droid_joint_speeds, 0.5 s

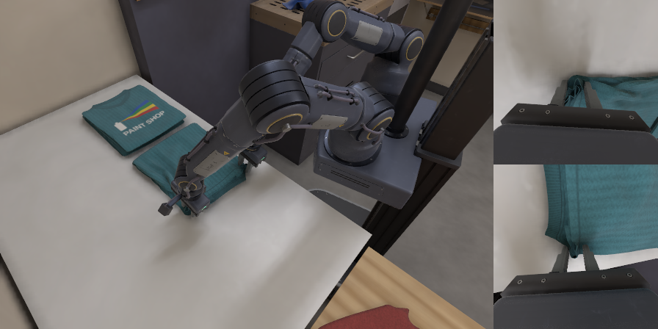R joints -58 85 2 66 -33 47 5, 353 270 17, 20 -4 -98, 96 -20 20, 27. L joints 61 43 18 96 -31 24 -128, 406 503 18, 24 -6 -97, 95 -21 25, 33. Torso joints 571. Base. Camera 15 821 756, 34 -57 -75, -86 -52 0

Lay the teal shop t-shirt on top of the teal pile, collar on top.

[-0.17, 0.02, -0.16, 0.05, -0.09, -0.06, 0.21, 0.84, 0.29, 0.04, 0.26, 0.08, 0.07, -0.18, -0.21, 0.79, 0.000, 0.000, 0.000, 0.000]
